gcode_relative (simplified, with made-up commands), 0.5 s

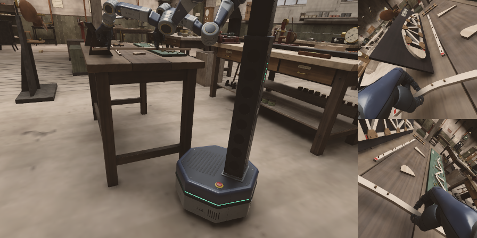R 513 -54 932, 0 0 -100, 72 -69 0, 1, tips 16 35 124, 18 58 126, 6 44 64, -10 41 57, -22 41 51. L 694 192 932, 0 0 -100, -95 31 0, 1, tips 14 -34 124, 16 -57 125, 6 -44 65, -10 -41 57, -21 -40 52. Base. Camera -303 1139 1067, 43 -81 -40, -87 -48 5

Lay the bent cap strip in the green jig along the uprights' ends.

T1 G91 G1 X-38.9 Y-1.2 Z5.4 A0.0 B0.0 C13.4 S0.0
T1 M100 (thumb) 1.1 -0.3 0.5
T1 M100 (middle) 0.0 0.9 -0.5
T1 M100 (ring) -0.9 0.7 -0.8
T2 G91 G1 X-101.2 Y32.8 Z5.2 A-0.1 B-0.1 C13.6 S0.0
T2 M100 (middle) 0.0 -1.1 -0.7
T2 M100 (ring) -0.1 -1.0 -1.1
T2 M100 (little) -0.4 -1.0 -0.9
